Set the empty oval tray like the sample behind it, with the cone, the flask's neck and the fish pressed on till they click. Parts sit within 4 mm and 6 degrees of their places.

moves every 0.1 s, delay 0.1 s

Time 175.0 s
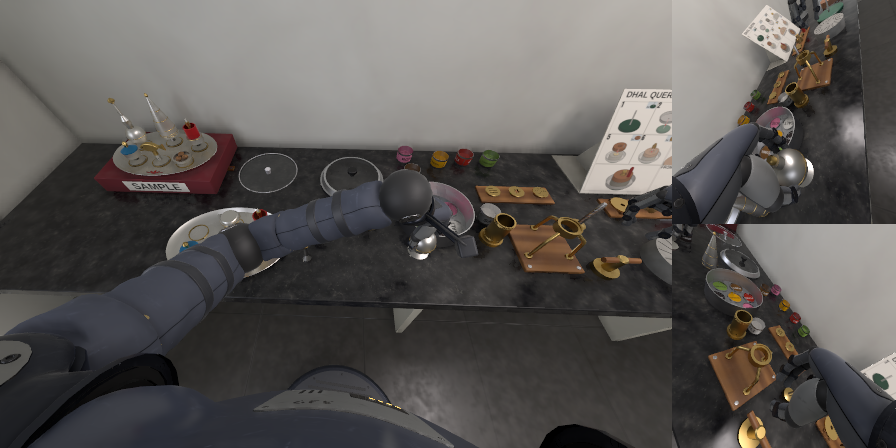C555 R664608327500600500454500589026t515526625i524568625m506567626r490540566l479539559e639564240 L546610325500600501421500438049t515485624i524421625m506422625r490459558l478459552e455599310 E508554

L464473527r500499499l500499499e467476518
L459484530e458479514
L455492531
L455497530500501500500r499499499l500500499
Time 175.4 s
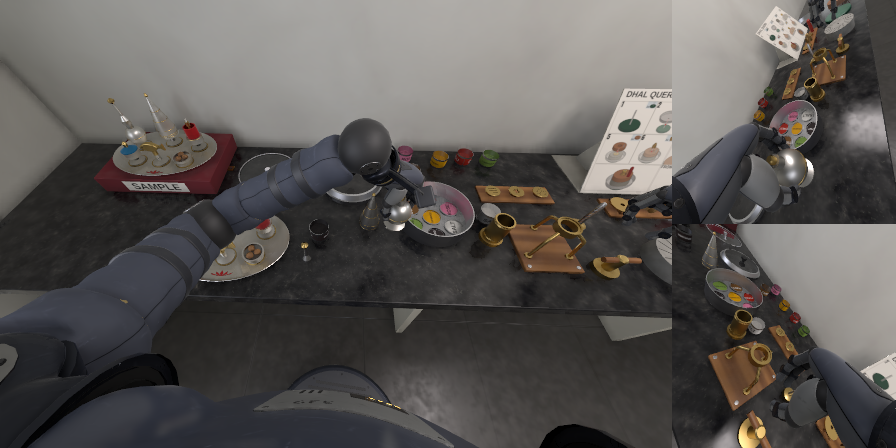C555 R664608327500600500454500589026t515526625i524568625m506567626r490540566l479539559e639564239 L529601337500600501421500438049t515485624i524421625m506422625r490459557l478458552e439592315 E508554

L454500529e464503492
L453500527
L452500524500501500500
L450499522
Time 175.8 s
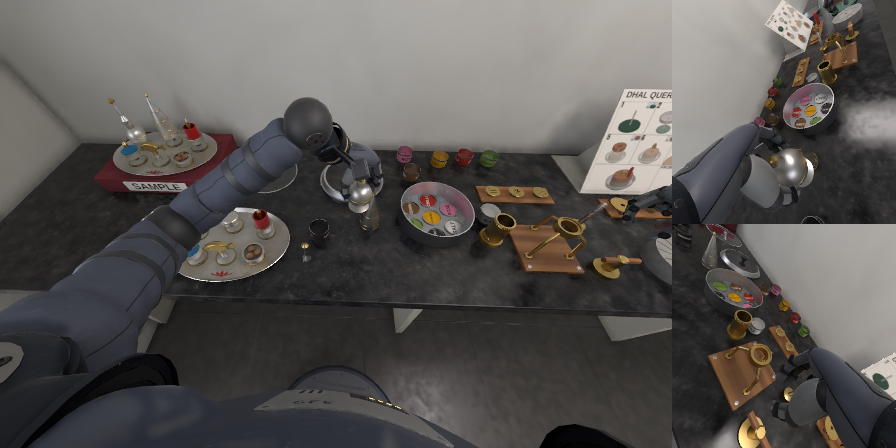C555 R664608327500600500454500589026t515526625i524568625m506567626r490540566l479539559e639564240 L511602347500600501421501439049t515485624i524421625m506422625r490458556l478458551e427593312 E508554

L449500520
L449500518500500501500
L448499515500501501500
L447499512
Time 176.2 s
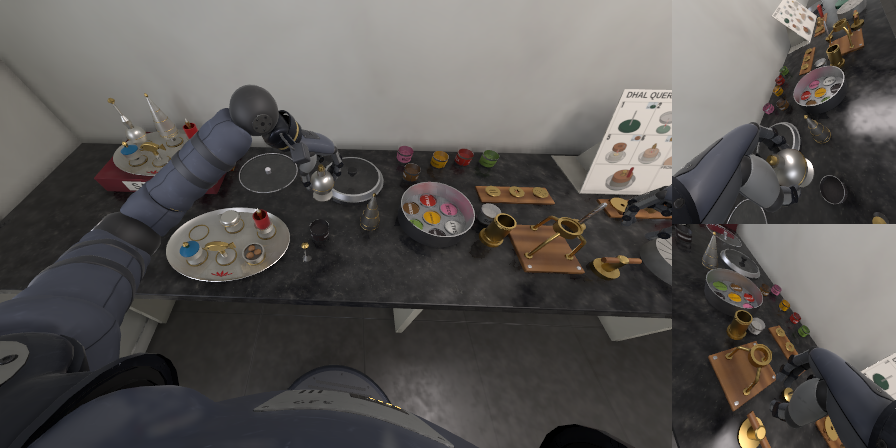C555 R664608327500600500454500589026t515526625i524568625m506567626r490540566l479539559e639564239 L489602356500600501420500440049t515485624i524421625m506422625r490458556l478458551e411591306 E508554

L447500510
L446500507
L446499505
L446499503500501500500
